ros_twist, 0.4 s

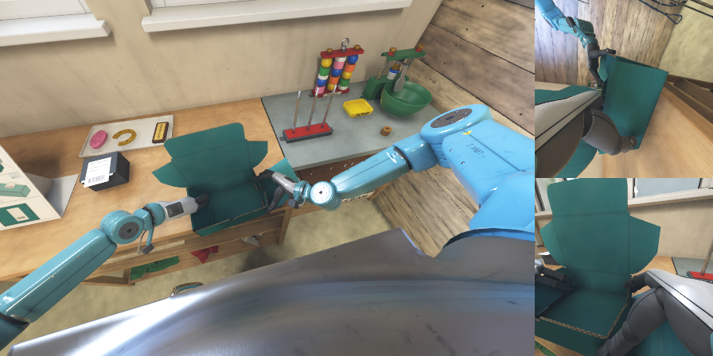R 385 -79 61, 6 69 -72, 99 2 11, 96, tips 15 -17 120, 25 108 123, 3 113 122. L 428 155 34, 58 -9 -81, -2 99 -13, 39, tips 15 -31 124, 21 -89 125, 4 -82 125. Base. Head -15 57. Camera 103 -19 608, 52 -14 -84, -27 -96 0

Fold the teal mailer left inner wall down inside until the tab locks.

right_twist: {linear: {x: 0.000, y: 0.000, z: 0.000}, angular: {x: 0.00, y: 0.00, z: 0.00}}
right_gripper: {position: 0.096}
right_thumb: {thumb_x: 0.000, thumb_y: 0.000, thumb_z: 0.000}
right_index: {index_x: 0.000, index_y: 0.000, index_z: 0.000}
right_middle: {middle_x: 0.000, middle_y: 0.000, middle_z: 0.000}
left_twist: {linear: {x: -0.001, y: 0.000, z: 0.001}, angular: {x: 0.00, y: 0.00, z: 0.00}}
left_gripper: {position: 0.000}
left_thumb: {thumb_x: 0.010, thumb_y: -0.091, thumb_z: -0.041}
left_index: {index_x: -0.003, index_y: 0.064, index_z: -0.007}
left_middle: {middle_x: 0.002, middle_y: 0.033, middle_z: -0.009}
cmd_vel: {linear: {x: 0.000, y: 0.000}, angular: {z: 0.000}}
head: {pan: 0.00, tilt: 0.00}
